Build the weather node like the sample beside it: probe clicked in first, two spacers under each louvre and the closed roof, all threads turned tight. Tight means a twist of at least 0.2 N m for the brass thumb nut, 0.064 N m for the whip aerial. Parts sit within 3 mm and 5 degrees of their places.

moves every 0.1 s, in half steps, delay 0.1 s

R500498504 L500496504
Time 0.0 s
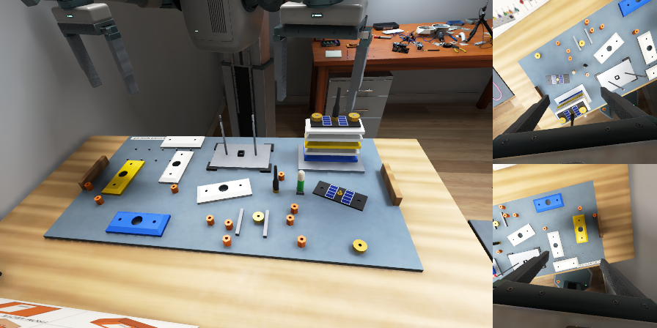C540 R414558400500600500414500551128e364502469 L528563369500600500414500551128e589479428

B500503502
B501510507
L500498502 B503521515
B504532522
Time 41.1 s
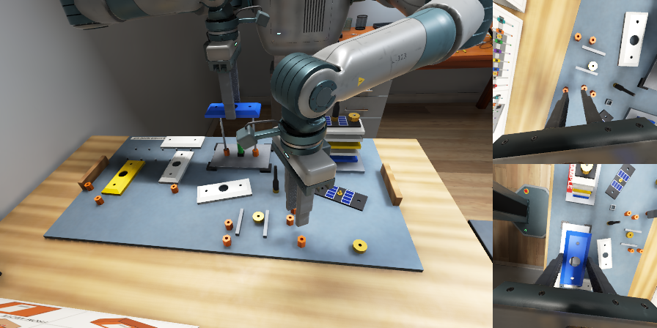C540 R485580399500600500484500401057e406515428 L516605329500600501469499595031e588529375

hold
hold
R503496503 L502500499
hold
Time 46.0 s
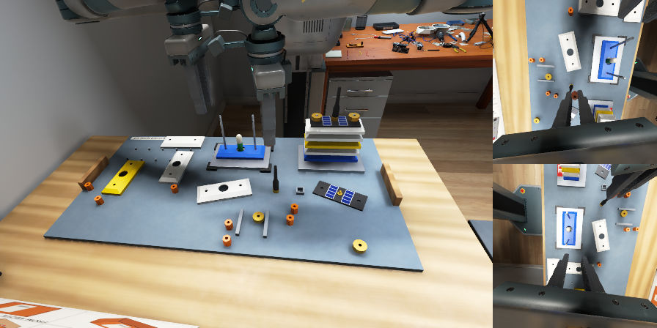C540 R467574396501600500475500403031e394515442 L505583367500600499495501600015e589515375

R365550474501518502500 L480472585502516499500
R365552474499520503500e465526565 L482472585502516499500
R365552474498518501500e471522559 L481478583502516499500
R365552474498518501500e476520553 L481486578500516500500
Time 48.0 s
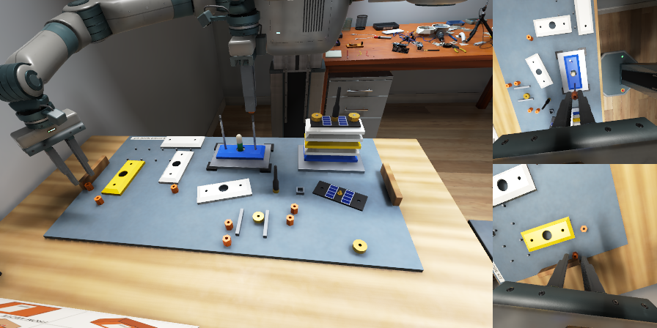C540 R379609378501600500439500421031e383529463 L496578398500600500515500599015e579512377

hold
R506502498 L503502503498502501500
R509510494500498500500 L505506502
R509518494 L505510502
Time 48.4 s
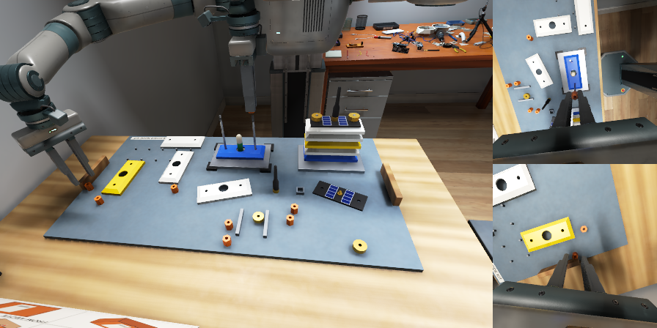C540 R380609378500600500439500421031e383529463 L496578398500600500516500599015e579512377

R506524498 L504512500
R504526500 L503514501
R503526501 L503518501
R503522501 L501526504
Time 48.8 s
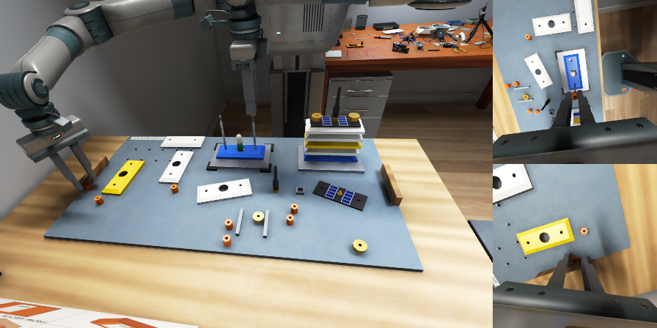C540 R380613377500600500440500420031e384531461 L497580398500600500516500599015e579513377

R503516501 L503538503
L503560501
L503582501
L503604501
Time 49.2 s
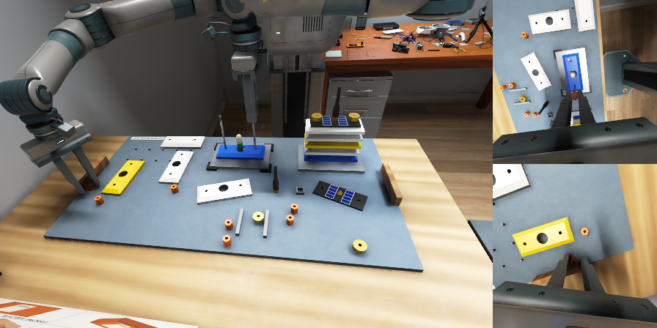C540 R380616377500600500440500420031e384532461 L497587398500600500516500599015e579517377

L501612502e498572501
L501596502e494558502
L501570502
L501542502
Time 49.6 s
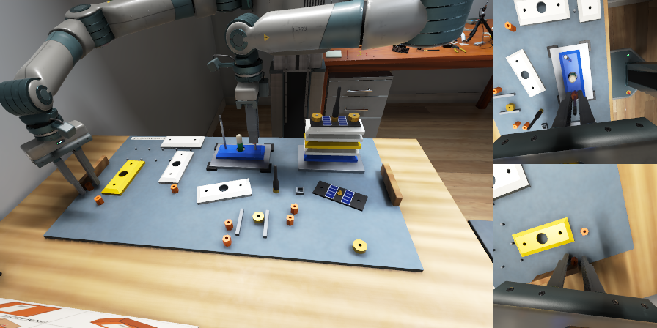C540 R380616377500600500440500420031e384532461 L497602398500600500516500599015e579527377

L503524501
L503512501
hold
hold
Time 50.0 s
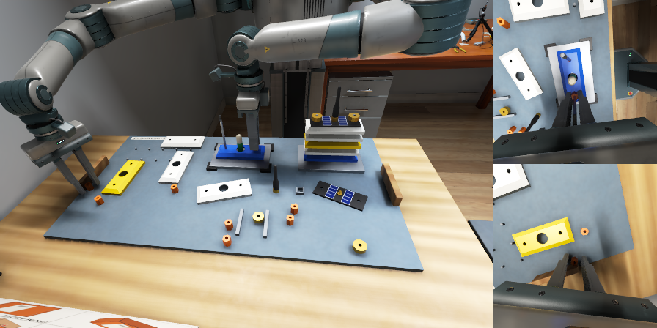C540 R380616377500600500440500420031e384533461 L497608398500600499516501599015e578530377

hold
R501498504501500502478 L503500501500500500513
hold
hold
R504498505500500500500
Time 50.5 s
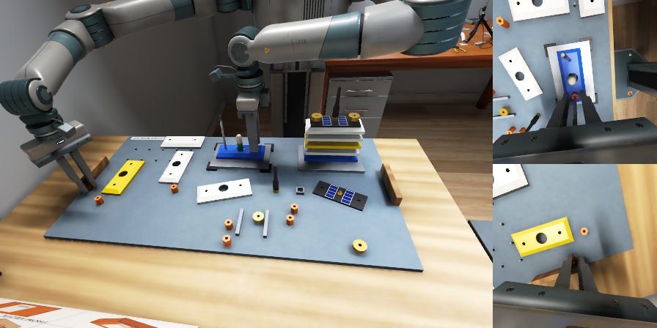C540 R380616377500600500440500420015e384533461 L497608398500600500516500599028e579531377

R504492505 L501482504
R504482505 L501454504
R504462505500500500504 L501418504
R504440505 L503386503
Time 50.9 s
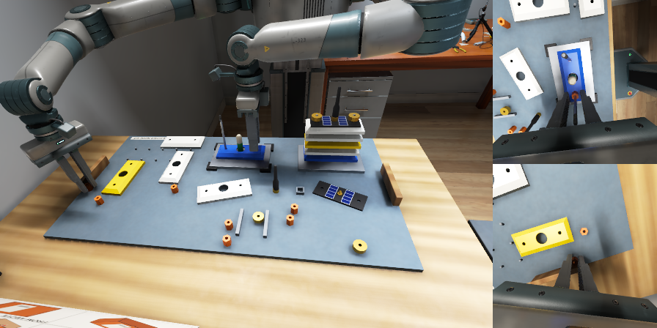C540 R380616377500600500440500420015e384533461 L497608397500600500516500599028e579530377

R504428505 L505368502
R509426505e499472496 L503366503e499420503
R524436508500496500500e498474501 L504386500500498500500e501428504
R553450514500492500500e497478503 L504414494500494500500
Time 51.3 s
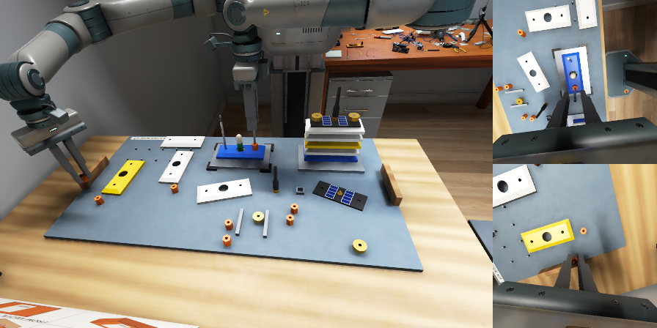C540 R380607377500600500440500420015e383529462 L497588398500600499516501599028e579519377

R584458523500488500500 L509446475500480500503
R611460530500484500500 L518472441501456502500
R627456534500482500500 L528496412501432502500
R637454536502480499500 L534518385501414502500
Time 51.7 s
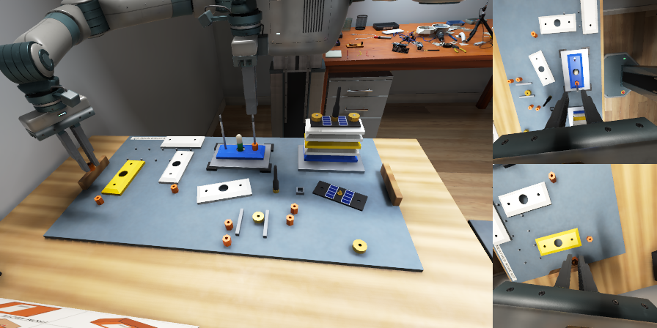C540 R390600380499600499444499417015e382526465 L497577394500600499507501600031e581511377

R639454536502480499500 L539538375500406500500
R639458538502480499500e505486481 L540550368500402500500
R639458538501480497500e511480474 L539556369500400500500
R639456538501480497500e511484468 L540556366498398501500e522530496
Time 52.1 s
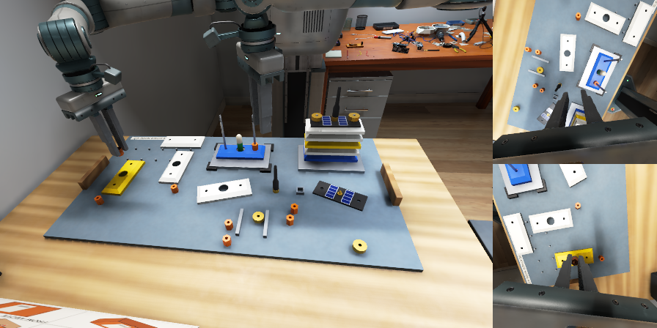C540 R411593385499600499453499412015e382524465 L503582376500600500460500592031e588515376

R640456539501480497500e519484456 L538564373498402501500
R639456538502480499500e520484451 L537572380498410501500
R639456538502480499500 L533584392498420501500
R639456538502480499500 L530590402498428501500
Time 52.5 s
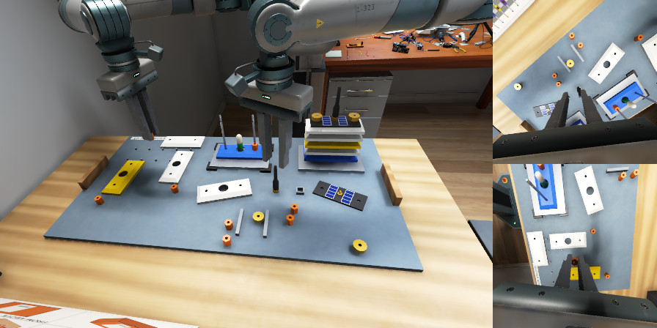C540 R433586390499600499463499407015e384521460 L508591355500600501419500558031e591520375

R639456538502480499500 L524586420498438501500
R639456538502480499500 L520572436498452501500
R635460537502482499500e549474418 L514548458496468501500
R628468536501482497500e553474421
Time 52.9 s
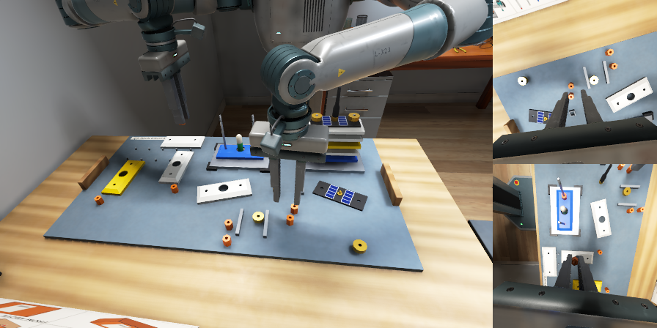C540 R454580396499600500473499404015e390518449 L512605341500600501403500525031e590528375

R611484531499484498500 L503508492497492499500
R588500526499488498500
R560508517500492500500
R534508510
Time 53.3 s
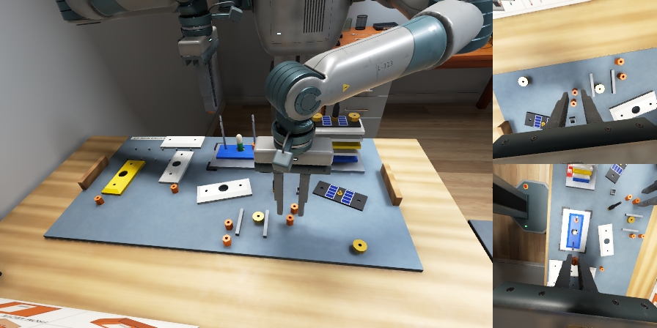C540 R473576400499600499482499402015e397514438 L513608338500600500402500517031e589530375

hold
hold
L503498503
hold
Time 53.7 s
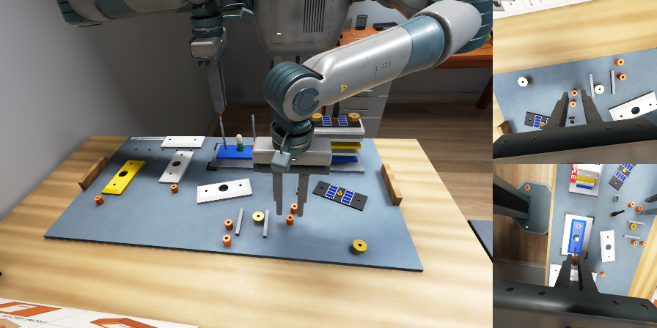C540 R477578401499600500484500401015e400515435 L513608338500600500402500517031e589530375

hold
hold
R500500500501500497500 L501512504501498502500
R497504499 L502526506
R497506499 L504538505501496502500
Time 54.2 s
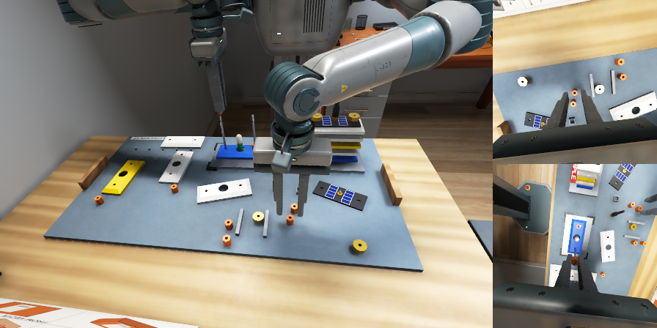C540 R476578401500600500484500401015e399515435 L513609338500600500401500517031e589530375

R500506500 L503538503
R503506501 L503532501
R503506501 L503522501
R503510501
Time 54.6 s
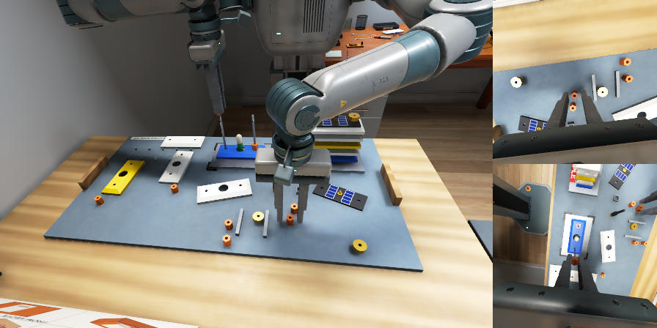C540 R476579401501600500484500401015e399516436 L513615338500600500401500516031e589534376

R503516501
R503526501
R503538501
R503560501
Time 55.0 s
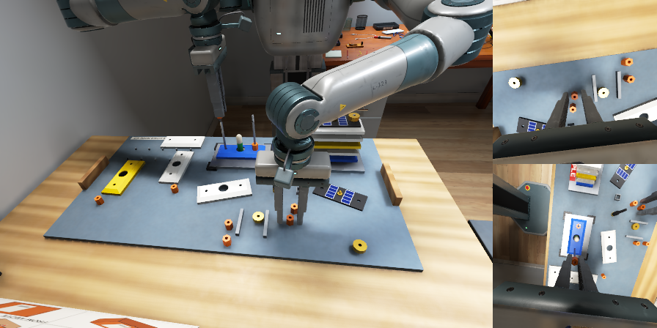C540 R476582401500600500484500401015e399517435 L513616338500600500401500516031e589535376

R503582501
R501604504
R503612503
R503594503e504550499
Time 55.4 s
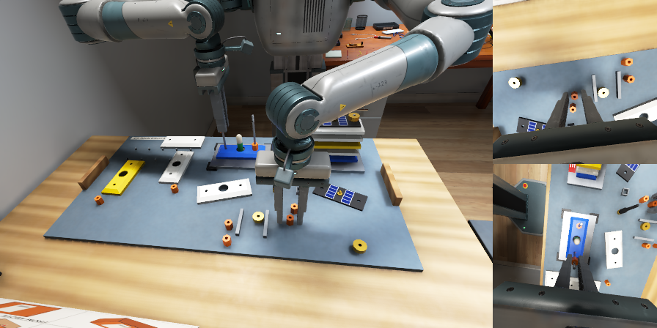C540 R476593401500600500484501401015e399524435 L513616338499600500401499516031e589535376

R503568503
R503542501 L503498503
R503526501
hold
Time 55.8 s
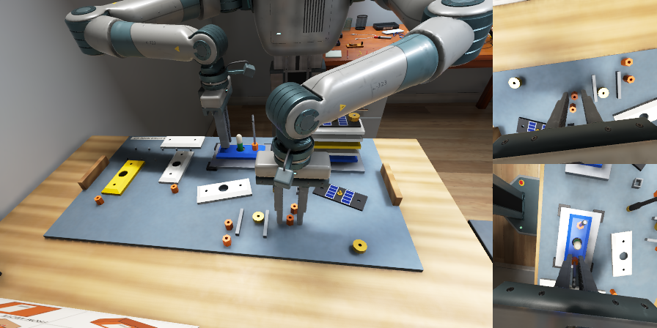C540 R476607401500600500484500401015e399531435 L513616338499600500401499516031e589535376

hold
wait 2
R503500501
R503502501
hold
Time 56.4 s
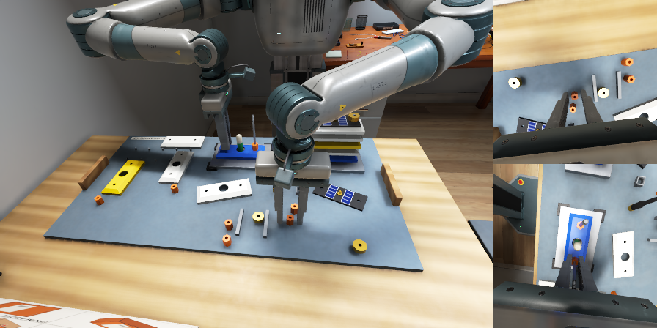C540 R476608401500600500484500401015e399532435 L513617338499600500401499516031e589536376

R501502502500500500513
hold
hold
R503498501
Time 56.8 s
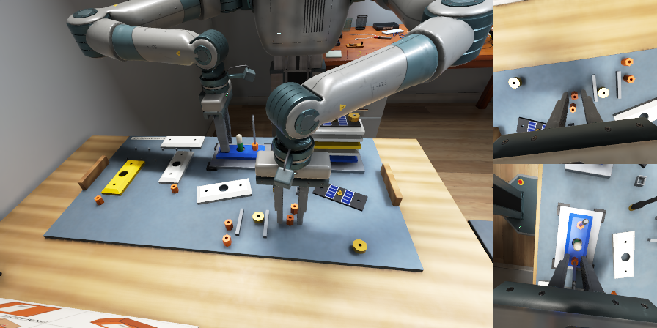C540 R476609401500600500484500401028e399533435 L513617338499600500401499516031e589536376

R503492503
R503470503
R503440503
R503404501
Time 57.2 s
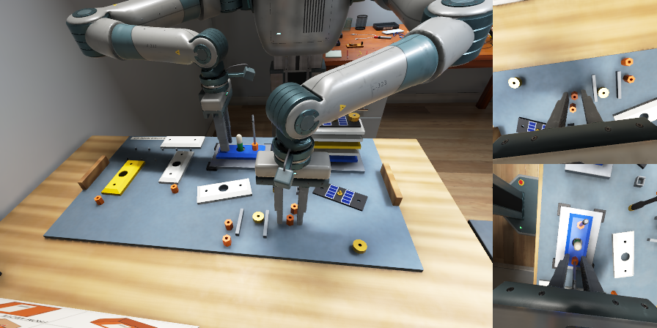C540 R476607401501600500484500401028e399532435 L513617338500600500401500516031e589536376

R501378502
R499364503500504500500
R490370506500512500540
R466412513501540502540e479448530
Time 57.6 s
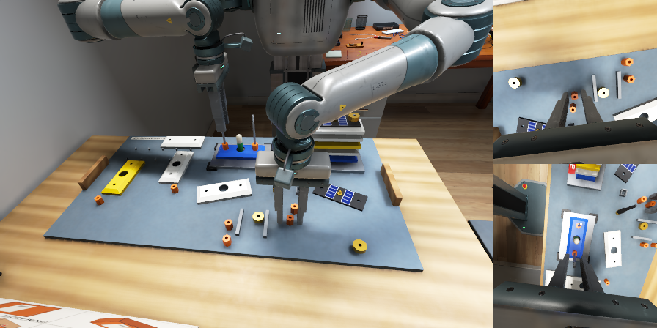C540 R476592401501600500484500401028e398524436 L513617338499600500401499516031e589536376

R439460520501570502525e460474557
R419514519500594500500
R409552514500604500500
R409574504502608499500
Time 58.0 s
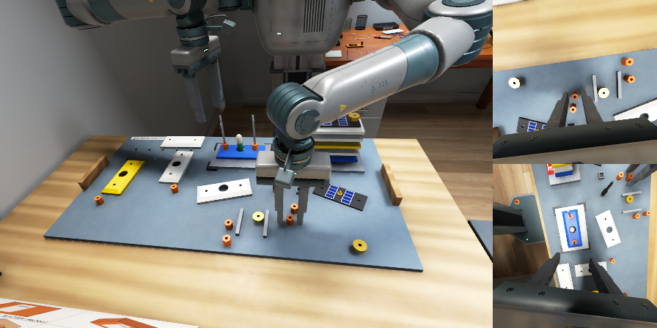C540 R467583403501600500449500414073e393517443 L513617338499600500401499516031e589535376

R410582495502608499500
R414582482500608500500 L503498501
R416582473501606502500e480536542
R421580464501604502500e488532529
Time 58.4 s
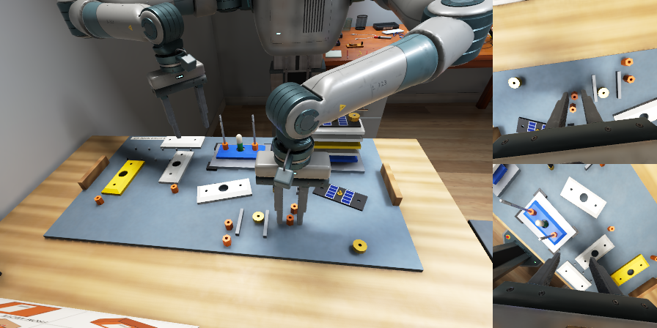C540 R452596402501600500410501457073e387524455 L513617338499600500401499516031e589536376

R428574459501596502500e496528512
R442560461499580503500
R457544467499560503500
R477524479498536501500
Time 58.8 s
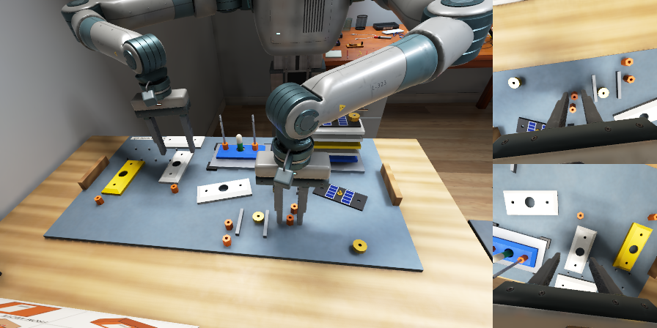C540 R441607396501600501400501506073e385529459 L513617338500600500401500516031e589536376

R490512491
hold
hold
hold
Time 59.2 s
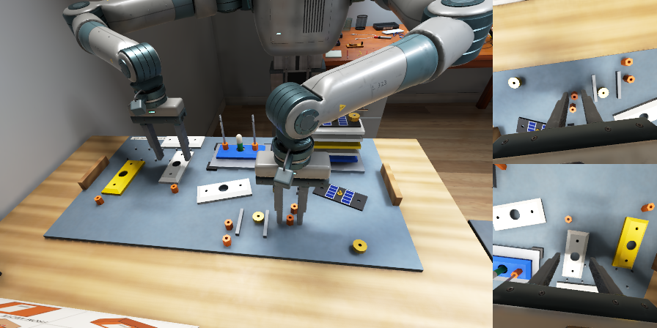C540 R438610394501600500402501518073e385531459 L513616338499600500401499516031e589536376

R503512501
R503528501499500503500
R501540502
R501544504
R501536502
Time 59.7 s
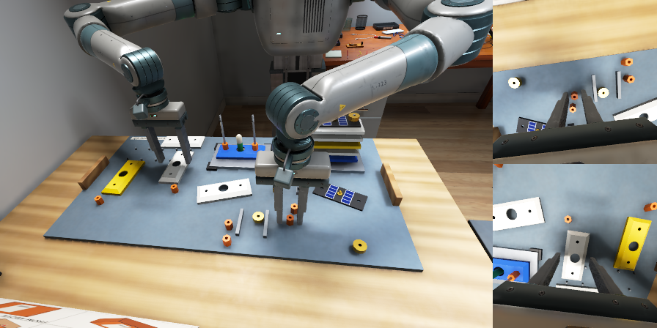C540 R438613394500600500402500518073e385532458 L513616338499600500401499516031e589536376

R503524503
R503512501
hold
hold
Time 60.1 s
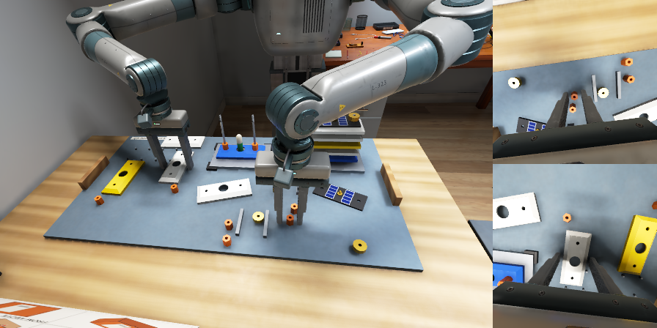C540 R438618394500600500402500518073e386534458 L513617338499600500401500516031e589536376

hold
R501498502500500500474
hold
hold
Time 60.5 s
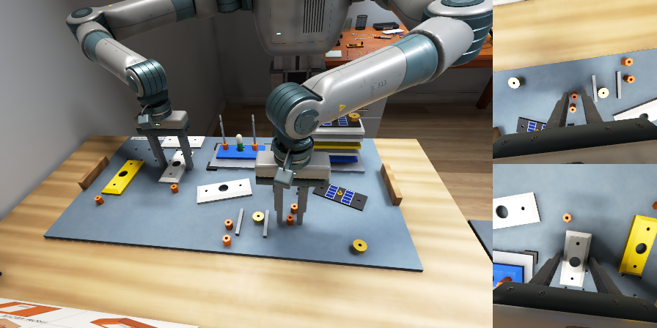C540 R438619394500600500402500518071e386534458 L513617338499600500401499516031e589536376

hold
R503496501
R503486501
R503474501
R503450501
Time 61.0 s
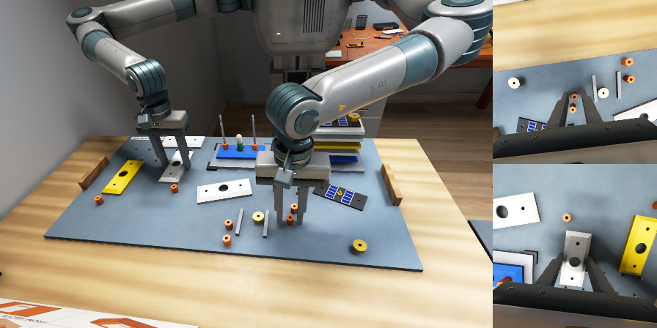C540 R438618394500600500402500518057e386534458 L513617338500600500401500516031e589536376

R508428503500496500500
R528404506500478500500e502460488
R550388508500454500500e511452472
R573380510500434500500e516446459
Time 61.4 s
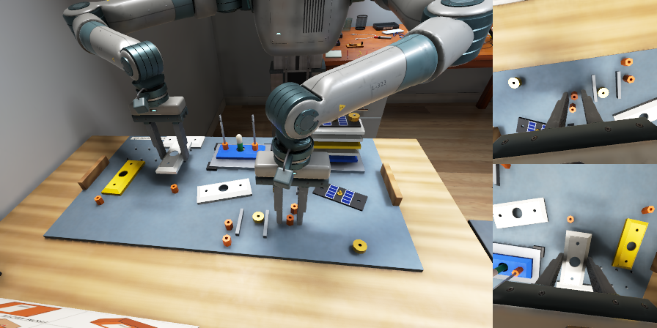C540 R440607394500600499401500513057e385531459 L513617338500600500401500516031e589536376

R584376512500424500500
R587376513502420499500
R587378513502418499500
R589388514503414501500
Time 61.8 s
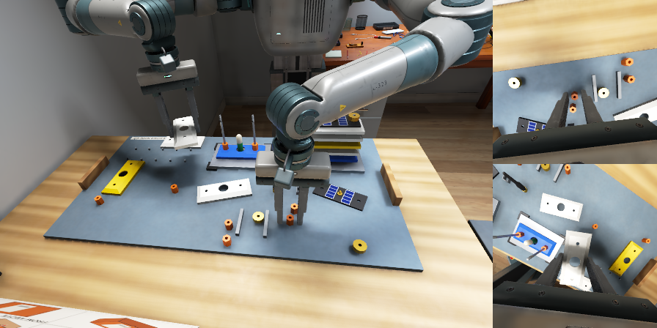C540 R452588395500600499404500472057e388522452 L513617338500600500401500516031e589536376

R594404515501410502500
R603436515501404502500
R609468515500400500500e557482422
R609506515500398500500e556498424
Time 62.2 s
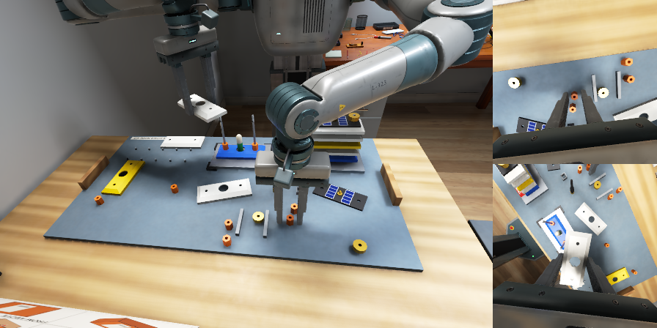C540 R465575397500600500424499435057e394515442 L513616338500600500401500516031e589536376

R604530513499404498500
R586540511500420500500
R566536510500440500500
R542522507500462500500
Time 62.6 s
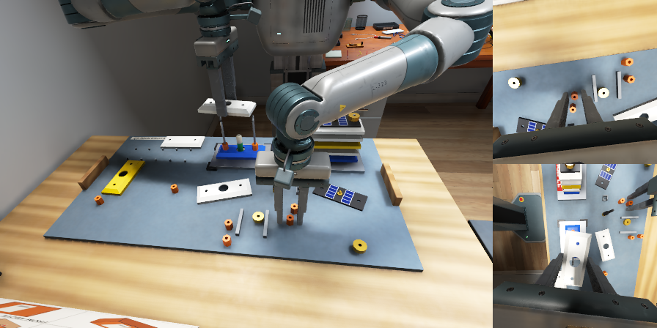C540 R481577399500600500467500405057e403515430 L513617338500600500401500516031e589536376

hold
R508502503
hold
hold
